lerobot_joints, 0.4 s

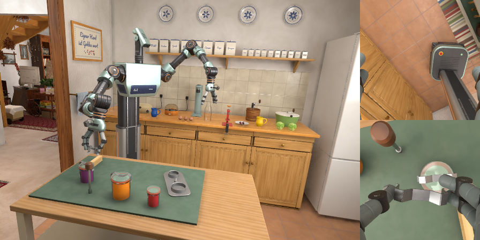R joints 26 41 83 23 -103 143, 518 -553 195, 10 -28 -96, -89 -45 4, 55, tips 0 -37 145, 12 31 146, -12 38 147. L joints -24 146 109 -41 51 -76, 452 378 347, 1 0 -100, 0 -100 0, 126, tips 0 75 145, 12 -74 147, -12 -74 147. Torso joints 860. Base. Camera 1539 -932 604, -71 66 -24, 67 74 5
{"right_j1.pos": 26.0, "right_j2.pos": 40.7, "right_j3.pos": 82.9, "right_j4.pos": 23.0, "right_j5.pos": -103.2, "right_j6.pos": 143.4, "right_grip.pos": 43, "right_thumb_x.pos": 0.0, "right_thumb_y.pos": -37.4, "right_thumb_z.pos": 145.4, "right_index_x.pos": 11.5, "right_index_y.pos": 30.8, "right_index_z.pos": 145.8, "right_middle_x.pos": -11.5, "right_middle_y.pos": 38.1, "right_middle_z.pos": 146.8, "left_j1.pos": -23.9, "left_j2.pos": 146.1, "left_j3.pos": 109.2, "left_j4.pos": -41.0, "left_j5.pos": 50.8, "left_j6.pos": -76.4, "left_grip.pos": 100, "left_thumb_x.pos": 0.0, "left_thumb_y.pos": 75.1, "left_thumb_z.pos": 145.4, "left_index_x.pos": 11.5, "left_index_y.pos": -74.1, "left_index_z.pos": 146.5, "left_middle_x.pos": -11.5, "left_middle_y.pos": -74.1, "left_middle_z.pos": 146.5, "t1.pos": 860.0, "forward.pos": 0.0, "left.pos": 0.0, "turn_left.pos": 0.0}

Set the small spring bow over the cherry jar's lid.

{"right_j1.pos": 26.4, "right_j2.pos": 40.7, "right_j3.pos": 81.7, "right_j4.pos": 23.0, "right_j5.pos": -102.6, "right_j6.pos": 142.9, "right_grip.pos": 32, "right_thumb_x.pos": 0.0, "right_thumb_y.pos": -33.5, "right_thumb_z.pos": 144.6, "right_index_x.pos": 11.5, "right_index_y.pos": 30.8, "right_index_z.pos": 145.8, "right_middle_x.pos": -11.5, "right_middle_y.pos": 31.4, "right_middle_z.pos": 145.9, "left_j1.pos": -24.2, "left_j2.pos": 147.5, "left_j3.pos": 109.2, "left_j4.pos": -39.8, "left_j5.pos": 50.4, "left_j6.pos": -76.6, "left_grip.pos": 100, "left_thumb_x.pos": 0.0, "left_thumb_y.pos": 75.2, "left_thumb_z.pos": 145.4, "left_index_x.pos": 11.5, "left_index_y.pos": -74.1, "left_index_z.pos": 146.5, "left_middle_x.pos": -11.5, "left_middle_y.pos": -74.1, "left_middle_z.pos": 146.5, "t1.pos": 860.0, "forward.pos": 96.7, "left.pos": 24.6, "turn_left.pos": 3.0}
